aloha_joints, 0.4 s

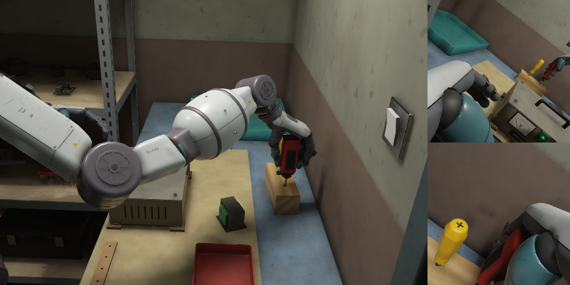R joints 53 37 -29 76 22 -74 43, 855 -438 956, 3 1 -100, 88 -47 2, 36, tips 22 28 153, 34 84 154, 9 84 154. L joints -11 32 -14 130 54 -31 43, 417 44 936, 7 -92 -39, -100 -7 0, 105, tips 21 5 153, 30 -121 155, 6 -121 154. Torso joints 554. Base. Camera 76 -1203 1549, 50 74 -45, 84 -54 3
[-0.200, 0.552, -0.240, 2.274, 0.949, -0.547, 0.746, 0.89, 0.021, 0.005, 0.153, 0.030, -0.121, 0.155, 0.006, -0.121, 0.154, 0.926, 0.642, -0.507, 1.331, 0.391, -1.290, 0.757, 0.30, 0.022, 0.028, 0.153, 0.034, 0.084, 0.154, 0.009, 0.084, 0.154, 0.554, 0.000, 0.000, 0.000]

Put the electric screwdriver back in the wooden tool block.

[-0.198, 0.552, -0.241, 2.273, 0.949, -0.548, 0.746, 0.89, 0.021, 0.005, 0.153, 0.030, -0.121, 0.155, 0.006, -0.121, 0.154, 0.923, 0.646, -0.522, 1.322, 0.393, -1.271, 0.767, 0.17, 0.025, 0.064, 0.142, 0.032, 0.067, 0.149, 0.008, 0.068, 0.148, 0.553, 0.000, 0.000, 0.000]
